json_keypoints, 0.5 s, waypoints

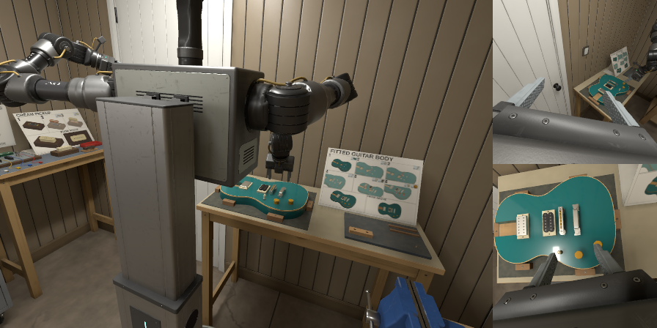R 438 -173 1038, 48 8 -87, 16 -99 0, 70. L 346 530 1435, 75 -59 -29, -66 -71 -25, 110. Base. Camera -499 -392 1422, 88 35 -33, 39 -92 6
{"right": {"points": [380.6, -182.3, 1142.8, 430.9, -128.7, 1037.9, 445.6, -217.3, 1038.1]}, "left": {"points": [255.5, 600.6, 1469.8, 303.0, 483.3, 1418.8, 388.3, 575.9, 1451.0]}, "base": [0.0, 0.0, 0.000]}

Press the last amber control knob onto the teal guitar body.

{"done": true}
